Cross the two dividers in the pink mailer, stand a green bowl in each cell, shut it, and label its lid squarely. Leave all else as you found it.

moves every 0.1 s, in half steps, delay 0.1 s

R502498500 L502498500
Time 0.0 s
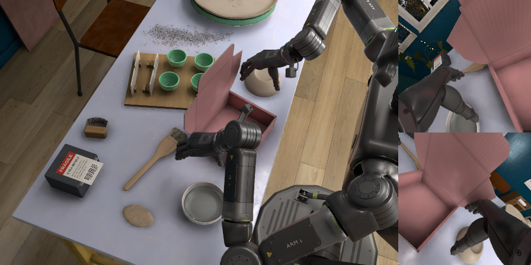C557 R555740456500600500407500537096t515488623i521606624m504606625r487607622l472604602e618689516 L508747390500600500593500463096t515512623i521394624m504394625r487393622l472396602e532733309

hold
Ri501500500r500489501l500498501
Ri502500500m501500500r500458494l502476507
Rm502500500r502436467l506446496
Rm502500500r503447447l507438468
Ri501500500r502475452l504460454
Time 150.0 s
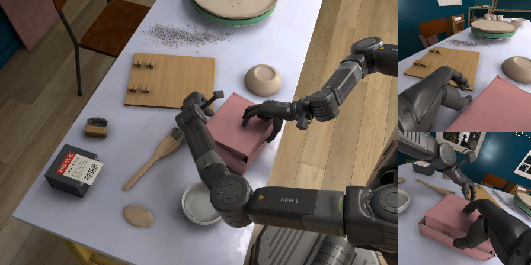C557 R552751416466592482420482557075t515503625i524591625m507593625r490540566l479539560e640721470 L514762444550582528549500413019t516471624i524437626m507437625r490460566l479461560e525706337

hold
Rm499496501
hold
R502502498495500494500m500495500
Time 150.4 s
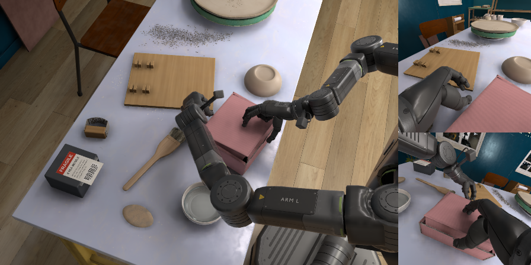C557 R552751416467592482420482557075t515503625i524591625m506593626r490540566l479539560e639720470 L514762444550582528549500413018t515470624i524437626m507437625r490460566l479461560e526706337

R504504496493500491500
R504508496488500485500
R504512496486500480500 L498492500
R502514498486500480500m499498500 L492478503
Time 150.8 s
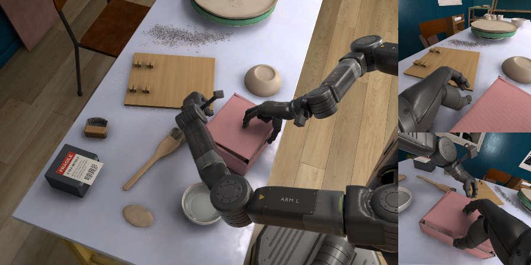C557 R552753416472593477419490558073t515503625i524591625m507590625r490540566l479539560e639720471 L514762444550582528549500413018t515470624i524437626m507437625r490460566l479461560e526706337

R500510500490500483500 L482464502500498502500t500503500i500497500m500497500e488474501
R500504500493500489500 L469454490499492508500e480462486
R502498500m499500500 L454454471498486514500e474456467
R504488498 L442466450496480521500
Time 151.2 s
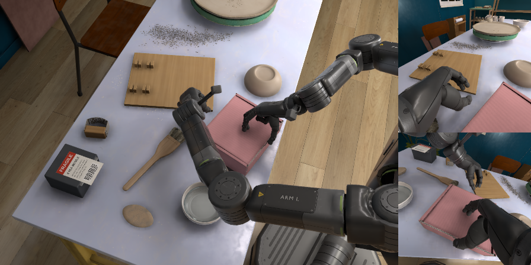C557 R553754415483594470419504558073t515503625i524591625m506589625r490540566l478539560e637718471 L510756444547583529551501414022t515472624i524435626m507434625r490460566l479461560e523701336

R504474498 L438482435495478525500
R500458498m500501500 L435488427497476529500
R500452500e485476510 L435492425497474530500
R500462500m501502500 L437496429499474528500
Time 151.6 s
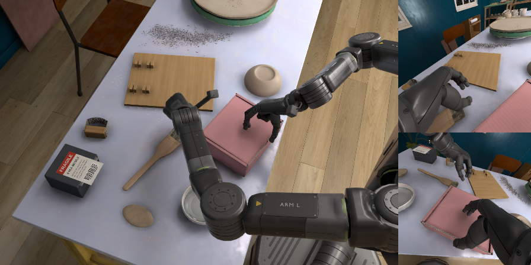C557 R553750415484594469419505558073t515503625i524591625m506590625r490540566l478539560e636717472 L496752431527591532563509423024t515473624i524434626m507434625r490460566l479461560e518692323

R502474500 L435496429501474530500
L435502429501474530500
R502494500 L435502429501474530500
L436502431501476530500
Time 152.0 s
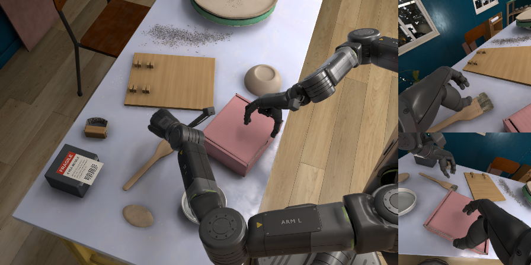C557 R553744415484594469419505558074t515503625i524591625m506591625r490540566l478539560e634714473 L481752416500593535573524436024t515473624i524434626m507434625r490460566l479461560e519694309

L436502431504476532500
L434504431504474532500e520536461
L436506431504474532500
L434504431504474532500
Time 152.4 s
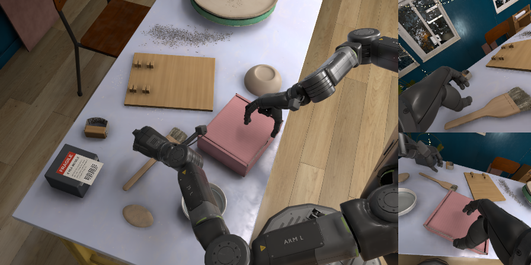C557 R553744415484594469419505558074t515503625i524591625m506592625r490540566l478539560e634714473 L466753402474590535577541451024t515473624i524434626m507434625r490460566l479461560e522702300

L435506429504476532500
L436504433503476530500e523536487
L436506435503476530500e518532498
L442506448501478526500
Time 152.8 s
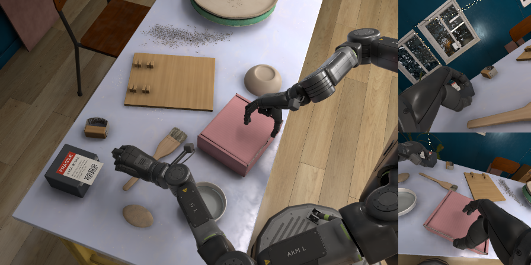C557 R553744415484594469419505558074t515503625i524591625m506592625r490540566l478539560e634714473 L450754386449580530573559466024t515473624i524434626m507434625r490460566l479461560e527710295

L451510461500484520500
L467506480502490514500
L483504492
L494500501
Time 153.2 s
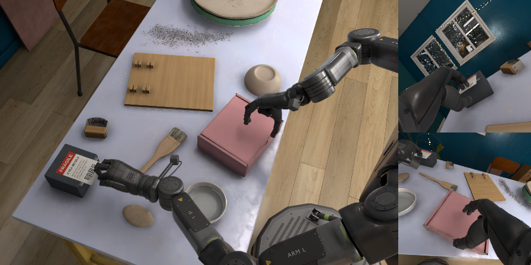C557 R553744415484594469419505558074t515503625i524591625m506592625r490540566l478539560e634714473 L439756378434571525567570475024t515473624i524434626m507434625r490460566l479461560e530715297

hold
hold
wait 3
R504498502
hold
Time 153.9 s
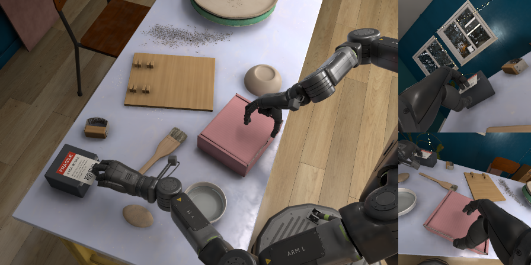C557 R553744415484594469419505558074t515503625i524591625m506592625r490540566l478539560e634714473 L438756378434571524567571476024t515473624i524434626m507434625r490460566l479461560e530716298

hold
hold
R505496509502496500500t500503500i500495500m500495500 L498496500
R505494524506490499500 L494496501
R507490545510484499500t500503500m500495500 L486496504
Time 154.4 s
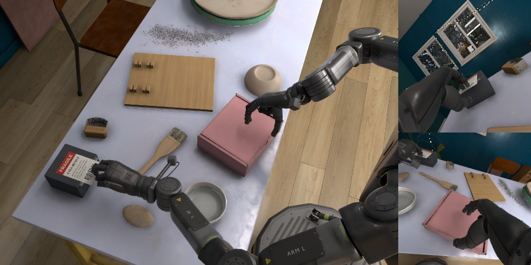C557 R553744416485594470418505557070t515504625i524589625m506589625r490540566l478539560e634713473 L437756377434571524567570476024t515473624i524434626m507434625r490460566l479461560e530716299

R509490561512478499500t500503500i500495500m500495500 L482496504
R510488573516472498500t500503500i500495500m500495500 L479494507
R511486579518470496500t500503500i500495500m500495500 L481494508t500496500i500503500m500503500
R513486581518470496500t500503500i500495500m500495500 L485496506t500494500i500506500m500505500
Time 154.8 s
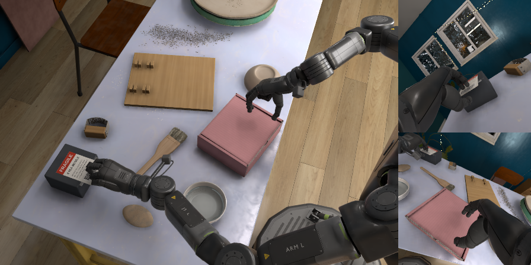C557 R555742430491597478409501542061t515507625i524583625m506583625r490540566l478539560e642707479 L433756379434571524567570476024t515473624i524434626m507434625r490460566l479461560e529716302

R513486581518470498500t500503500i500495500m500495500e547452527 L490496503
R513486581518470498500t500503500i500495500m500495500e543454521 L496494500t500495500i500506500m500505500
R511488579518470496500t500504500i500495500m500495500e538458518 L502492500t500496500i500506500m500505500
R511488575516472498500t500504500i500495500m500495500e534468512 L502492500t500496500i500506500m500505500
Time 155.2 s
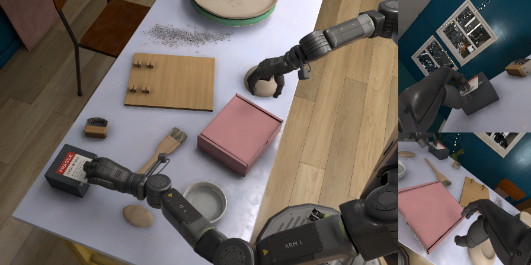C557 R558740448497599490402500521052t515510625i524577626m506577625r490540566l478539560e652697485 L431755379434571524567571476011t515466624i524441626m507439625r490460566l479461560e528715305

R510490567514474498500t500504500i500495500m500495500 L502492500t500495500i500506500m500505500
R510492549512480499500t500505500i500494500m500495500 L500492500t500495500i500506500m500505500
R506492532508488499500t500505500i500495500m500495500 L500492500t500495500i499502499m500505500
R504496514504494500500t500505500i500494500m500495500 L500494500t500494500i499501499m500505500
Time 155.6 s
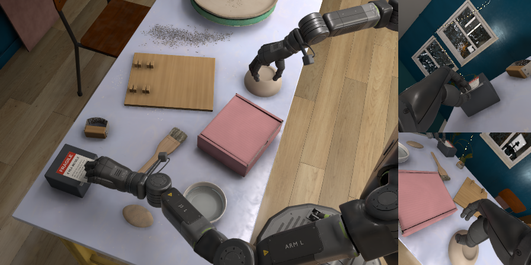C557 R559738461500600499400500504040t515516625i524570626m506571625r490540566l478539560e658691487 L431754379434571524567571476003t515463625i525446627m507445626r490460566l479461560e528715304

R500498504502498500500t500505500i500494500m500495500 L500496500t500495498i499506498m499502499
Rt500506500i500494500m500495500 Lt501489496i499507498m499503498r500499498l500499498
Rt500506500i500494500m500495500 Lt502484494i498508497m499505496r500500497l501500497
Rt500506500i500494500m500495500 Lt502484494i498508497m500506497
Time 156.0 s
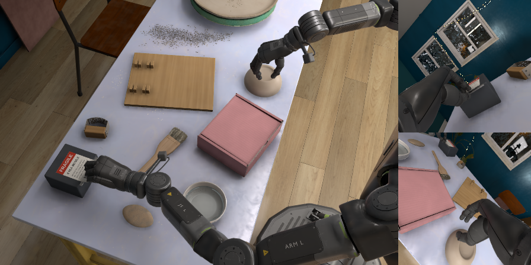C557 R559738462500600500400500503028t515522625i524563626m506565625r490540566l478539560e658691487 L431753380434571524567571476000t515462625i524448626m506447625r490460565l479461559e528715304

Rt500506500i500494500m500495500 Lr500500497l501500497
Rt500506500m500495500 Lt502487495i498510496r500500497
Rt500506500m500495500 Li497510496m499506497l500500498
Rt500506500 Lt501488495r500500497l500500498
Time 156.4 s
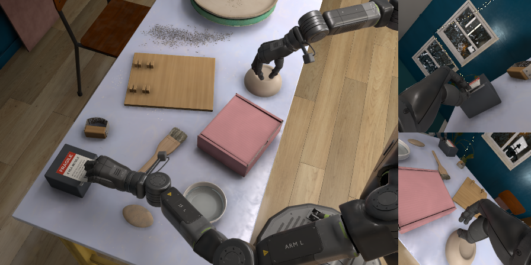C557 R559738462500600500400500503013t515530625i524557626m506558625r490540566l478539560e658691487 L431753379433571524566571476000t515460624i525448626m507447625r491460561l479461555e528715304

Rt500506500 Ll500500498
hold
Rt500506498i499497499m500498499l500500499 L504498500m499505497r499499498l500499498
Rt500503499i500499499m500499499l501500500 L502494500
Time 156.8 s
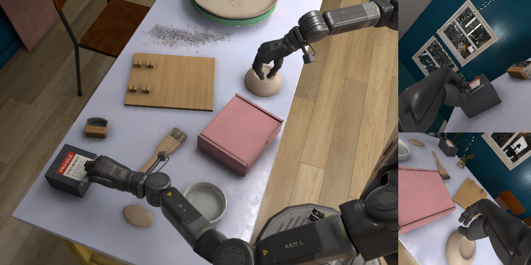C557 R559738462500600500400500503007t515535625i524557626m506556625r490540566l478539560e658691487 L431753380433571524566571476000t515460624i525448626m506448625r491460559l479461553e528715304

Ri500500499m500501500 L502486500
Ri500501501m500501501 L502476500r500499499l500499499
Rt500500501i500501501 L504466500
L506460497e490478487
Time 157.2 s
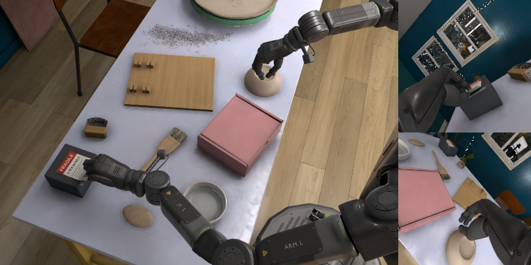C557 R559738462500600500400500503004t515537624i524556625m506556625r490540566l479539560e658691487 L430751380434571524567570476000t515459623i524449626m506448625r490459557l479459552e527714303

L506458495i497507497m500506497r500499499l500499499e490476483
R502498500 L509458495e492478481
L513458494e495480476
L517452494e495478474
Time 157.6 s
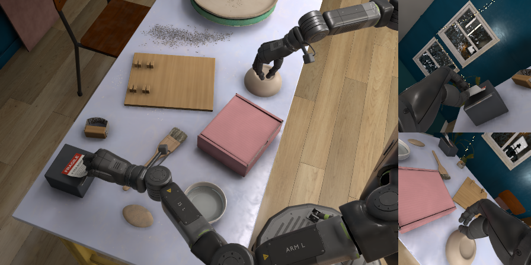C557 R559738462500600500400500503004t515538625i524556626m506556626r490540566l479539560e658690487 L432741379434571524567571476000t514459623i523449626m507447625r490458556l478458551e526708298

L528456497
L541462503500502502500
L560472515500504502500
L580484527502506504500
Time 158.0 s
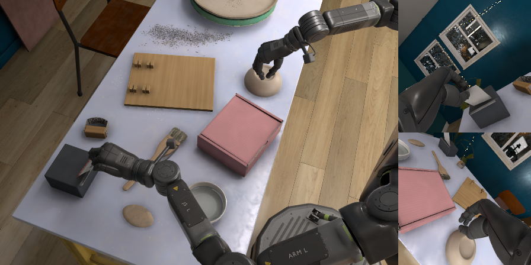C557 R560738462500600500400500503004t515538625i524556626m506556626r490540566l479539560e659691487 L439734379433570525566571475000t514459623i523449626m507447625r490458556l478458551e526705294

L595490535502506504500e511510487
L601494539502508504500e509510493
L601494541502508504500e508514499
L604496542502508504500e509520505
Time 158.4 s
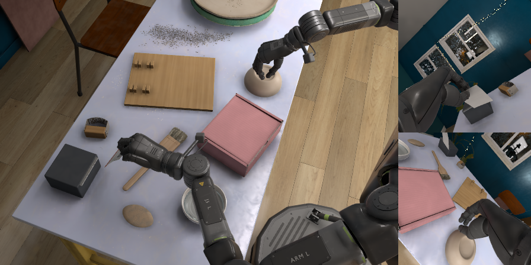C557 R560738462500600500400500503004t515538625i524556626m506556626r490540566l479539560e658690487 L461732388433568530562573473000t514459623i523449626m507447625r490458556l478458551e528708290

L603494540502508504500e507524511
L603494540503508506500e508526515
L603496540503508506500e508528521
L601494541502508504500r500499500
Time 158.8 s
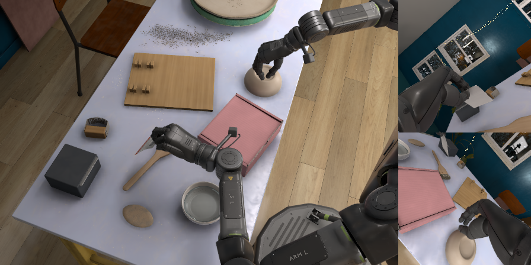C557 R559738462500600500400500503004t515538625i524556626m506556626r490540566l479539560e658691487 L480732396432565534558576471000t514459623i523449626m507447625r490458556l478458551e529712292

L603494540502508504500
L603494540502508504500m499507496
L601494541502508504500e513532541
L603496540500510504500e513532547
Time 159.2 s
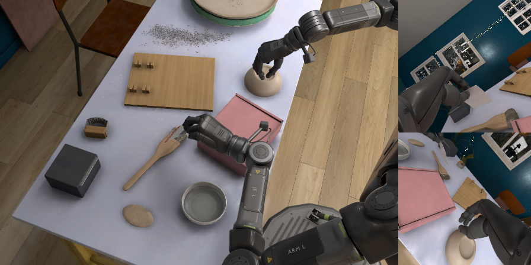C557 R560738462500600500400500503004t515538625i524556626m506556626r490540566l479539560e658691487 L502731405433563539555578469000t514459623i523449626m506447624r490457556l478458551e532719299

L601494539503508506500t501490497e518534550
L603496538502508504500
L601494539502508504500
L603496538502508504500e531536561
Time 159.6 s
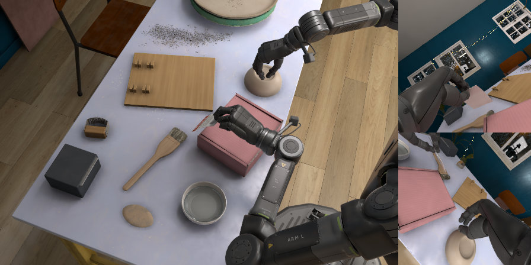C557 R560738462500600500400500503004t515538625i524556626m506556626r490540566l479539560e658690487 L526730414433560545550580467000t514459624i523449626m506448624r490457556l478458551e538729312

L593500536502508504500
L572506528502506504500
L548510519
L525512507500502500500
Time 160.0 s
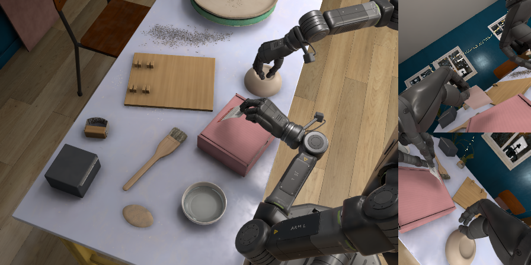C557 R560738462500600500400500503004t515538625i524556626m506556626r490540566l479539560e658690487 L541730421434557548546582466000t514459624i523449626m506447624r490457556l478458551e543734321

L508508501500502500500
hold
hold
hold
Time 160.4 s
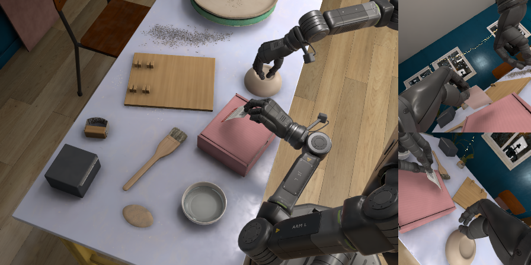C557 R560738462500600500400500503004t515538625i524556626m506556626r490540566l479539560e658690487 L543732421434557549546582466000t514459624i523449626m506447624r490457556l478458551e545735322

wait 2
R498498496 L498500496
hold
R500498496
L500498496
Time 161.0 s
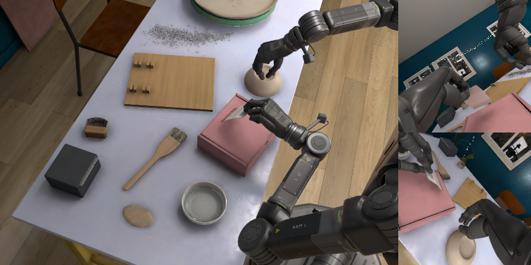C557 R559738462500600500400500503004t515538625i524556626m506556626r490540566l479539560e658691487 L543732421434557549546582466000t514459624i523449626m506447624r490457556l478458551e545735322

hold
R500498496
R495500494500498500500 L500500498502500500500
R489500489498496498500 L500504498
R480502482496494498500 L500508498504498498500
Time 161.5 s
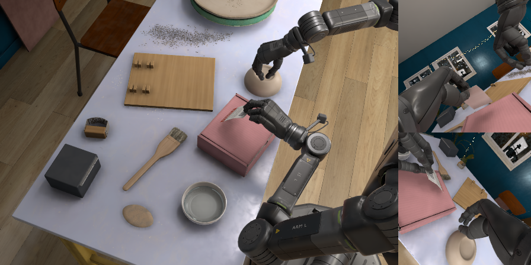C557 R559738462500600500400500502004t515538625i524556626m506556626r490540566l479539560e658691487 L543732421434557549546582466000t514459624i523449626m506447624r490457556l478458551e545735321

R471504477494492501500 L498510498506498495500
R467506474492490501500 L498512498507498493500
R465506472492488499500 L500514498506498495500e504502500
R465506472494488499500 L502516498504498498500e502502502
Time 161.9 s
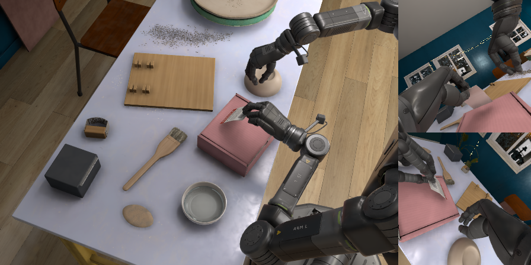C557 R552740456501600494400501494004t515538625i524556626m506556626r490540566l479539560e650693486 L543736421436558550550581470000t514459624i523449626m506447624r490457556l478458551e547736321

R465506472494488499500 L502516496
R466508470492488499500 L505518493
R464506470492490501500 L509520491502500500500
R465506472492490501500 L515522488
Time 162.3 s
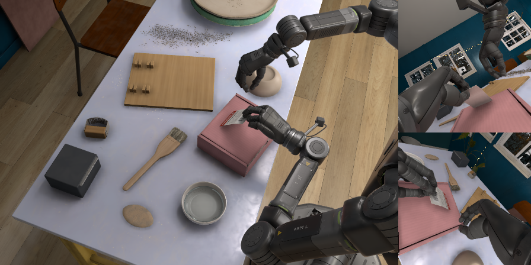C557 R544742450502599488401501486004t515538625i524556626m506556626r490540566l479539560e641695484 L544740421436557551550582471000t514459624i523449626m506447624r490457556l478458551e548738320

R467506472492488499500 L517524486
R468510467494490499500 L517526486
R469514461496492500500 L515526486
R473520455 L513528488
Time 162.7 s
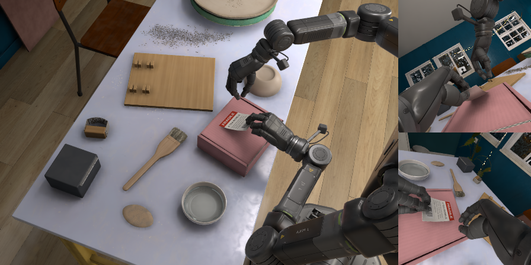C557 R538744445504599484402501479004t515538625i524556626m506556626r490540566l479539560e635697481 L547745418436557551550582472000t514459624i523449626m506447624r490457556l478458551e550739318

R476524452498498500500e468510482 L511528491e507504495
R478524450 L511528491e506504497
R478522452 L507524493
R485518461 L506520495
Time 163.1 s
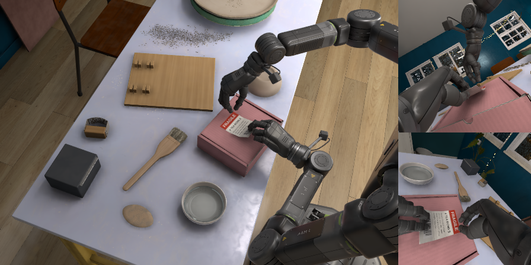C557 R532750434505598483403500477004t515538625i524556626m506556626r490540566l479539560e626701476 L549752417436557551550582472000t514459624i523449626m506447624r490457556l478458551e552741317

R491510475 L504512498
hold
L502500498
Lt500490497i499507498
